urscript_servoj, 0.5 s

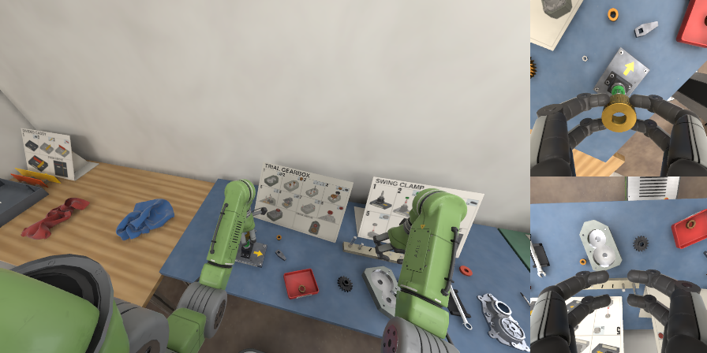R joints 15 -15 85 46 113 156 8, 486 -307 230, 0 0 -100, 0 100 0, 22, tips 18 -19 131, 18 19 130, -18 19 130, -18 -19 131. L joints -1 -7 46 78 108 161 142, 484 194 151, 0 0 -100, -83 -56 0, 23, tips 18 20 130, 18 -19 131, -18 -20 131, -18 20 131. Torso joints 833. Base. Camera 115 20 836, 72 18 -67, 24 -97 0
servoj([0.2642, -0.2582, 1.4793, 0.7982, 1.9768, 2.7180, 0.1418]) # right
rq_move(211) # right
set_thumb([0.018, -0.019, 0.131]) # right
set_index([0.018, 0.019, 0.130]) # right
set_middle([-0.018, 0.019, 0.130]) # right
set_ring([-0.018, -0.019, 0.131]) # right
servoj([-0.0098, -0.1171, 0.8020, 1.3647, 1.8861, 2.8161, 2.4860]) # left
rq_move(208) # left
set_thumb([0.018, 0.020, 0.130]) # left
set_index([0.018, -0.019, 0.131]) # left
set_middle([-0.018, -0.020, 0.131]) # left
set_ring([-0.018, 0.020, 0.131]) # left
set_torso([0.833])
set_base([0.000, 0.000, 0.0000])

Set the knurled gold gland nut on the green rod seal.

servoj([0.2643, -0.2586, 1.4835, 0.7951, 1.9748, 2.7202, 0.1398]) # right
set_thumb([0.018, -0.020, 0.131]) # right
set_ring([-0.018, -0.019, 0.130]) # right
servoj([-0.0090, -0.0898, 0.7018, 1.3921, 2.0115, 2.6761, 2.6103]) # left
rq_move(239) # left
set_thumb([0.018, 0.014, 0.127]) # left
set_index([0.018, -0.006, 0.124]) # left
set_middle([-0.018, -0.007, 0.124]) # left
set_ring([-0.018, 0.006, 0.124]) # left
set_torso([0.832])
